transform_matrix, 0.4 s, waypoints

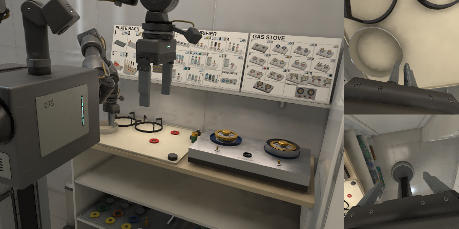R 449 -76 479, 0 0 -100, 0 -100 0, 110. L -145 701 69, 0 0 -100, 88 -47 0, 13. Base. Camera 688 -652 631, -31 90 -30, 94 34 5
right matrix: 1.000 0.000 0.001 0.449 0.000 -1.000 0.000 -0.076 0.001 0.000 -1.000 0.479; gripper: 0.110
left matrix: 0.475 0.880 -0.001 -0.145 0.880 -0.475 -0.001 0.701 -0.001 0.000 -1.000 0.069; gripper: 0.013
base: 0.000 0.000 0.000

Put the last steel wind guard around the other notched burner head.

right matrix: 1.000 0.000 0.001 0.450 0.000 -1.000 0.000 -0.076 0.001 0.000 -1.000 0.479
left matrix: 0.475 0.880 -0.001 -0.147 0.880 -0.475 -0.001 0.702 -0.002 -0.001 -1.000 0.033
